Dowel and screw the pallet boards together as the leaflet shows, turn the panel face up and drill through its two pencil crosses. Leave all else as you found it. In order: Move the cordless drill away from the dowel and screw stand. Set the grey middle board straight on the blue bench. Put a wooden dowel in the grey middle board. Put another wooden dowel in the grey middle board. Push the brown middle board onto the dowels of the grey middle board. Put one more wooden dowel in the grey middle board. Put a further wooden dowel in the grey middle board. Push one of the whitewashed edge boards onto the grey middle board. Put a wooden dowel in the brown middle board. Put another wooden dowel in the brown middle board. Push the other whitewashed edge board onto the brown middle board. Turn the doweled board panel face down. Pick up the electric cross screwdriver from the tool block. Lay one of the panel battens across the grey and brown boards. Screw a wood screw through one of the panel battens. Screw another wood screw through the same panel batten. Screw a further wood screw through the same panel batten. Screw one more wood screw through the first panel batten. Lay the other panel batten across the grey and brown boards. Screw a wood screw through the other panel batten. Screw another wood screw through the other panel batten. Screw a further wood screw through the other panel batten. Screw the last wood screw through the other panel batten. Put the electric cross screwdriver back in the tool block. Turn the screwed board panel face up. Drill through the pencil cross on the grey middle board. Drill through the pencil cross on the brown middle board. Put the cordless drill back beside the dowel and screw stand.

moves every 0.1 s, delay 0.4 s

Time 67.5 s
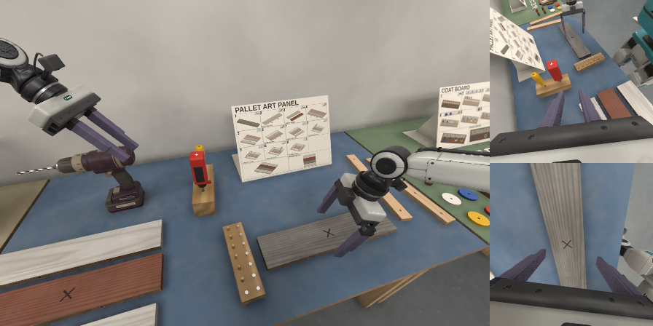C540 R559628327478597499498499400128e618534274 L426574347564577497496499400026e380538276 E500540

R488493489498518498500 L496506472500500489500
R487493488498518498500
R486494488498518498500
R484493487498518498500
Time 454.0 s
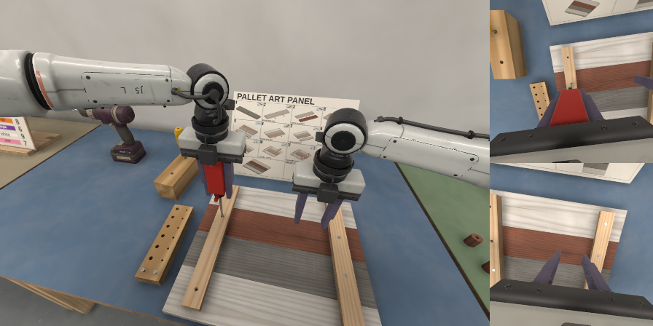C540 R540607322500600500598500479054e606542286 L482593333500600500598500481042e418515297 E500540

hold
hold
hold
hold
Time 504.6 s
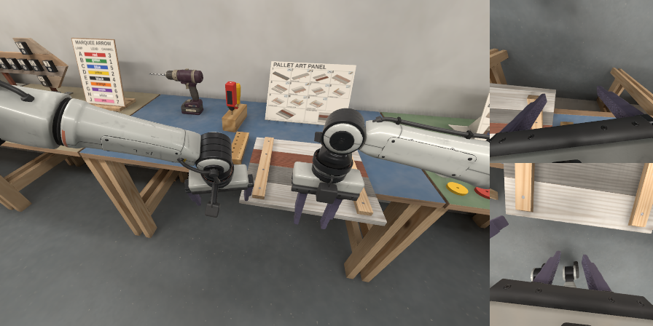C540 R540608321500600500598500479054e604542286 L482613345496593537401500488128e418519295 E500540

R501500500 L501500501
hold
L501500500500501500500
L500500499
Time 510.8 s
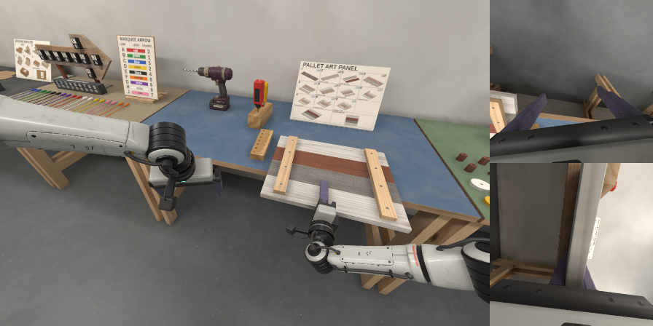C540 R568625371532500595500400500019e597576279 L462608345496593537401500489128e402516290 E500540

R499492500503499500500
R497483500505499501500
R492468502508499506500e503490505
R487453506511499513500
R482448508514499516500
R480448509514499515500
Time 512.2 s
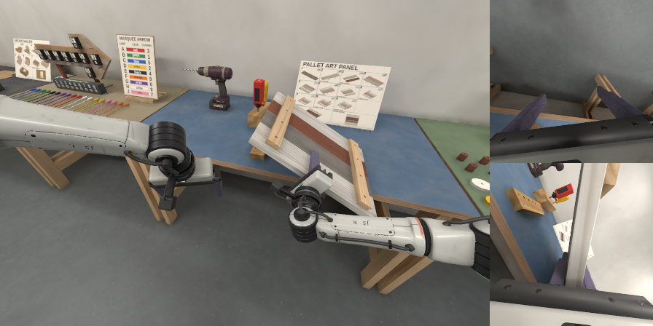C540 R552594376532501595548413485019e596569283 L462608344496593537401500489128e402516290 E500540

R507471497511499516500
R516473494510499516500
R524476491510500517500e523495488
R528478490509500517500e526494484
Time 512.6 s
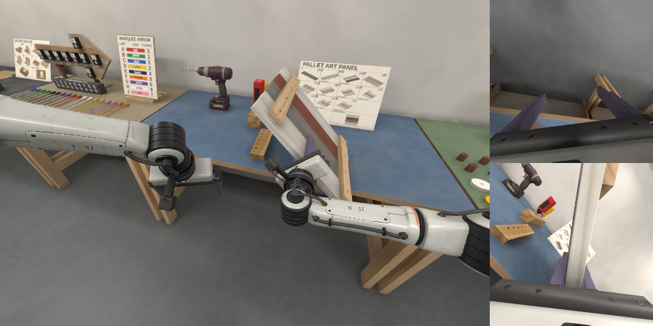C540 R547581378532500595568430477019e593568285 L462608344496593537401500489128e402516290 E500540

R531481489509499517500e529495479
R533484488508499518500e530494476
R534487488508499518500e529495474
R534491488508499518500e528494472
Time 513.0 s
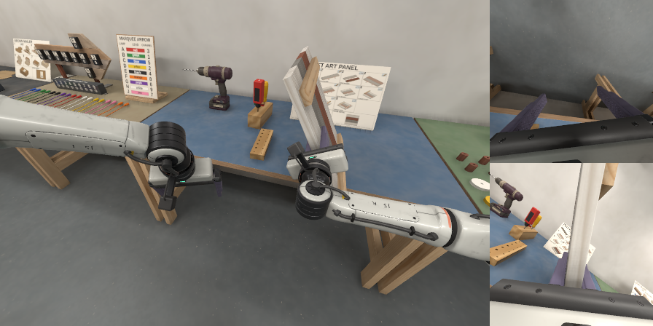C540 R555572375533499595583453471019e600566282 L462608344496593537401500489128e402516290 E500540

R534494488508499518500e526493471
R535496488507499518500e525491469
R536498487506499517500e523489468
R536499487506500517500e521487469
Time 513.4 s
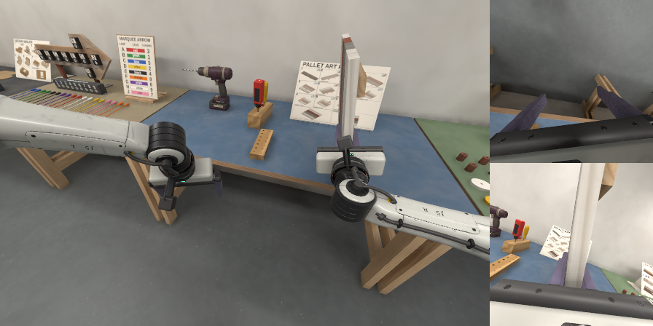C540 R570566370533498595592480468019e613563272 L462608344496593537401500489128e402516290 E500540

R535502488506500517500
R535504488506500517500
R534507487506499516500
R535507487506500515500
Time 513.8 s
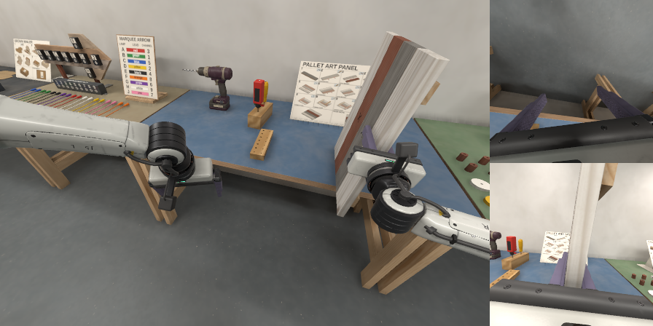C540 R587566365532497595595510469019e624560258 L462608344496593537401500489128e402516290 E500540

R534509488506501515500
R532511489506501515500
R528513490506501515500
R521514492507501515500
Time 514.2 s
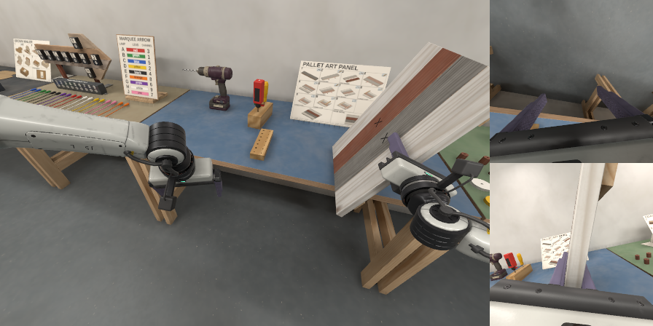C540 R602570359531497595588539473019e631553244 L462608344496593537401500489128e402516290 E500540

R508516496507500514500
R495517501508499514500
R481519506509499515500
R472520509509499516500
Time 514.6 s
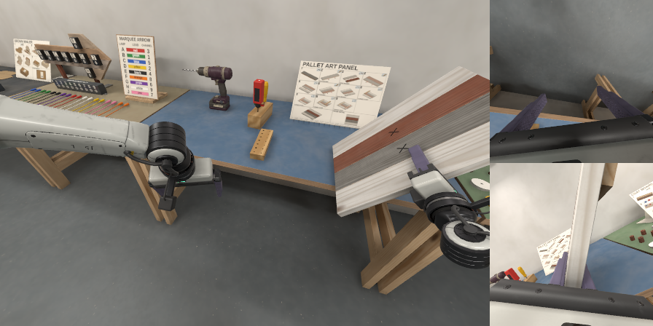C540 R614577356532498595576561476019e634548236 L462608344496593537401500489128e402516290 E500540

R464521511509499516500e483535524
R460520512510499515500e478537526
R457520513511499515500e473539525
R457519513512499515500e469539522
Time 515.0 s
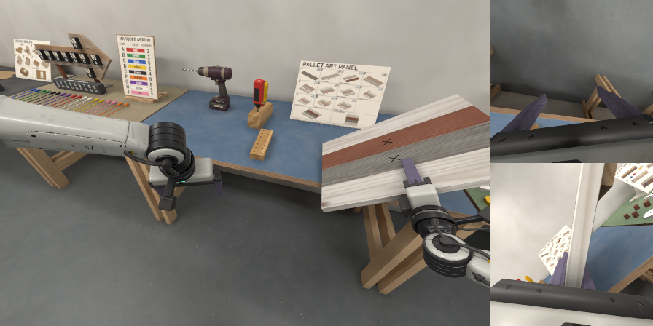C540 R612589356534499594554582482019e632555239 L462608344496593537401500489128e402516290 E500540

R459519513512500515500e466538520
R463519512513500515500e465534517
R469519509513499515500e467529512
R476518506511499513500e472523508
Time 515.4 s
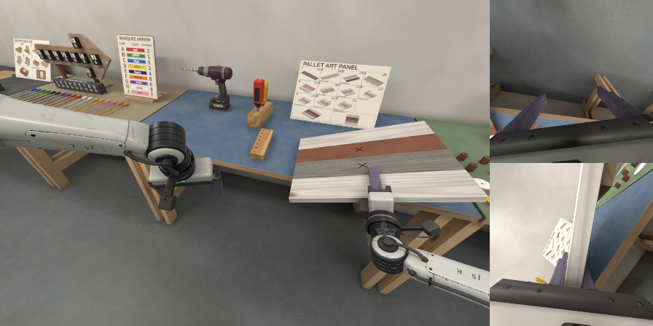C540 R595603362535501594530595488019e623571249 L462608344496593537401500489128e402516290 E500540

R487512503508500507500e480515505
R496506500506500502500e489508502
R500501500504500499500e496503501
R499500499501500499500
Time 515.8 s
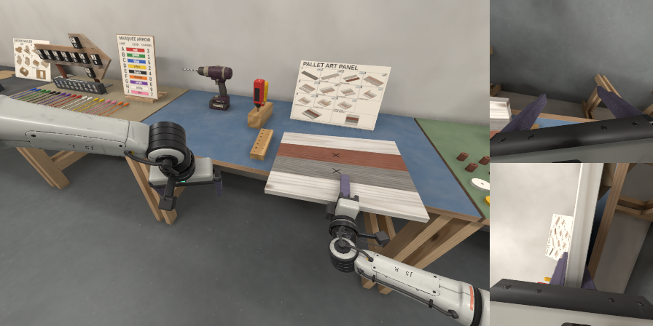C540 R580615367536500593505600498019e608585257 L462608344496593537401500489128e402516290 E500540

R499499499
hold
hold
hold
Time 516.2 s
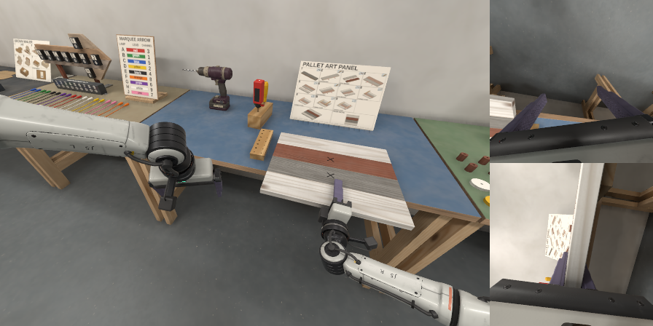C540 R578620368537500593500600500019e604589258 L462608344496593537401500489128e402516290 E500540

R500497500501500500500
hold
hold
hold
R500499500500500500521
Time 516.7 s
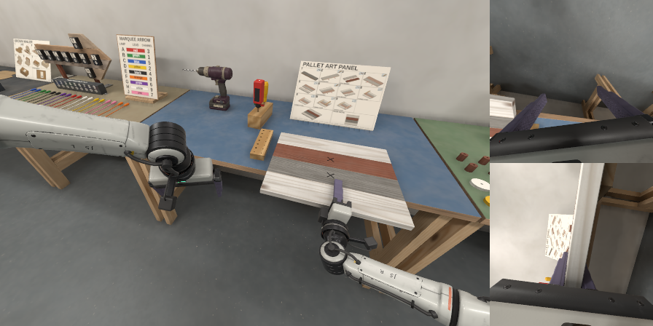C540 R578620368537500593500600500019e604589258 L462608344496593537401500489128e402516290 E500540

hold
hold
hold
hold
hold
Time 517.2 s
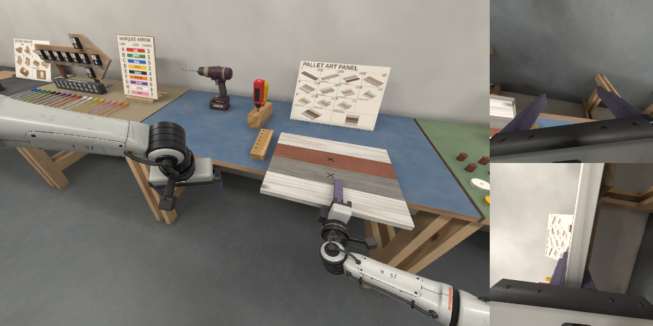C540 R578620368537500593500600500019e604589258 L462608344496593537401500489128e402516290 E500540

hold
hold
R499502498
R494502485
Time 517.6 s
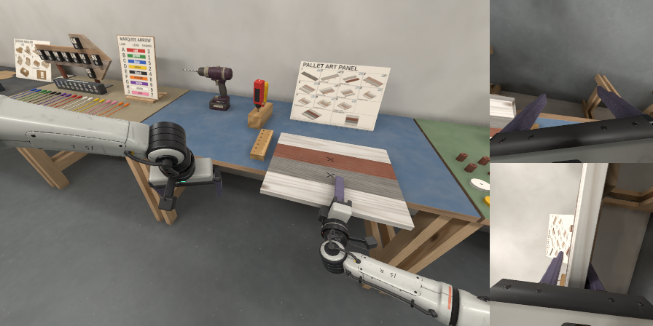C540 R578620368537499593500600501040e604589259 L462608345496593537401500489128e402516290 E500540

R487502468
R483501457
R482500454
R481499459500499500500e502505487
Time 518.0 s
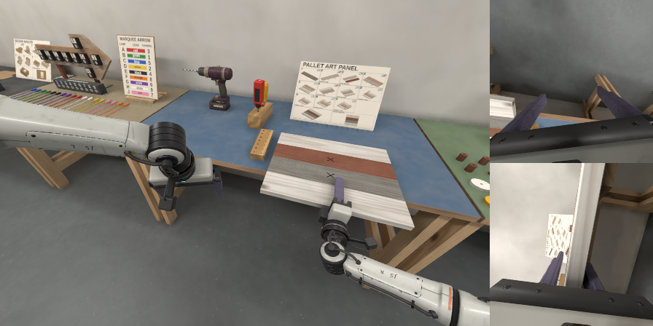C540 R578620367537500593500600500040e604589258 L462608344496593537401500489128e402516290 E500540

R479498465500498500500e501504490
R481498475501497500500e499504493
R484499485501497499500
R491499493
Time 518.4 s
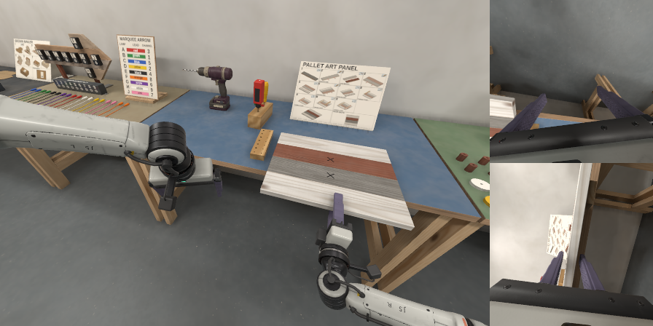C540 R571621351536501593500600499040e606592251 L462608345496593537401500489128e402516290 E500540

R497500498500499500500
R499500500
R500500500500500500460
hold
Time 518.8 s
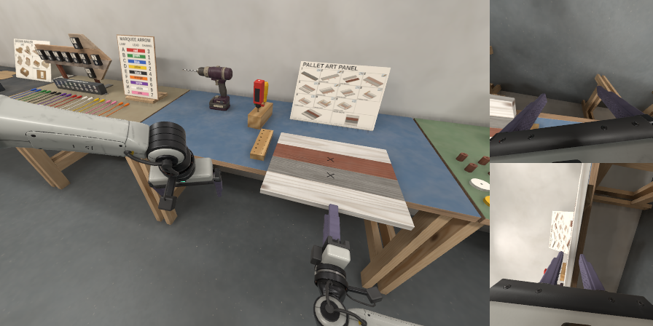C540 R563620339532500595500600500040e606593248 L462608345496593537401500489128e402516290 E500540

hold
hold
hold
hold
hold
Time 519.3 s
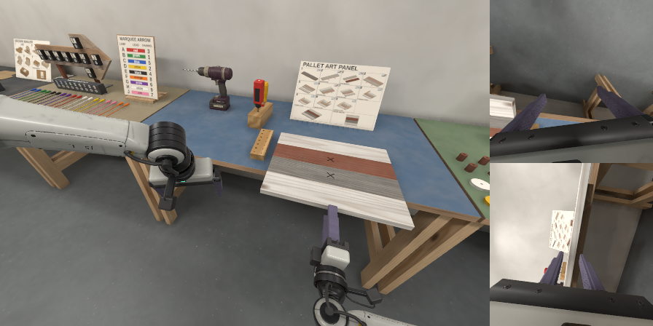C540 R562620339532500595500600500040e606593248 L462608345496593537401500489128e402516290 E500540

hold
hold
R501500502
R501500504
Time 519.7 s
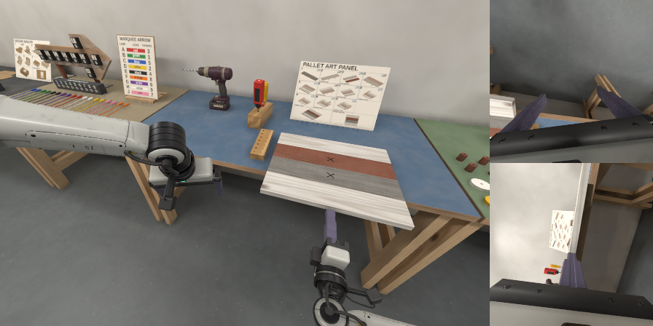C540 R562620339532500595500600500000e606593248 L462608345496593537401500489128e402516290 E500540

R503500509
R505500515
R508500524
R511499532
R514499539
R514499540
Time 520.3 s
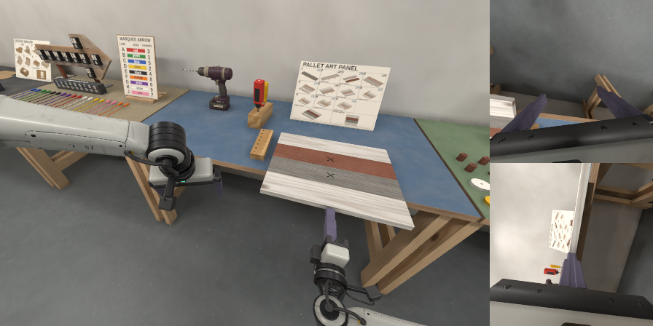C540 R563620341532500595500600500000e606593248 L462608345496593537401500489128e402516290 E500540

R514499540e496493518
R514499539e495493518
R512499536e494495516
R510500531
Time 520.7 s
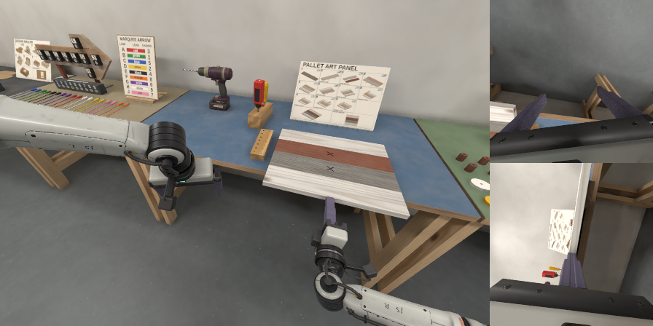C540 R567620353532500595500600500000e605592253 L462608345496593538401500489128e402516290 E500540

R507500522
R504500512
R502497503
R500493497
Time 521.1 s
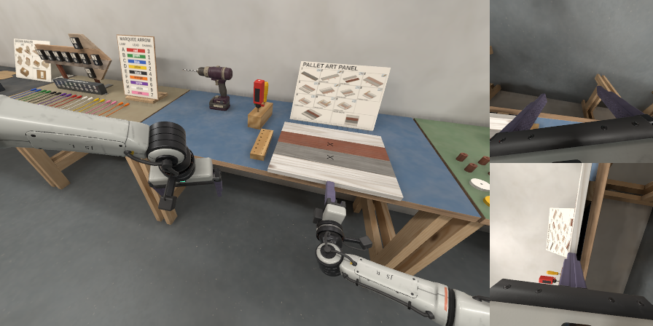C540 R573620370532500595500600500000e602589260 L462608345496593538401500489128e402516290 E500540

R496480488
R492468479
R494474483
R498490492
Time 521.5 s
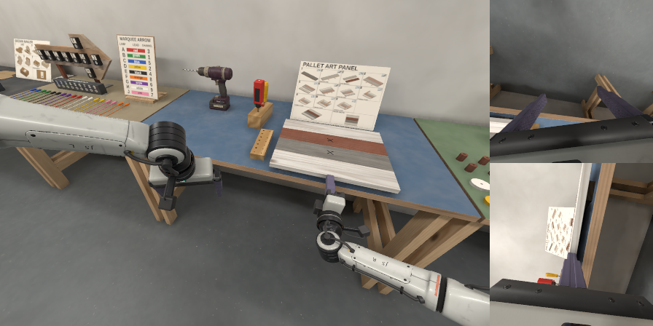C540 R575619376532500595500600500000e601589263 L462608345496593538401500489128e402516290 E500540

hold
hold
hold
L501501500500500499500
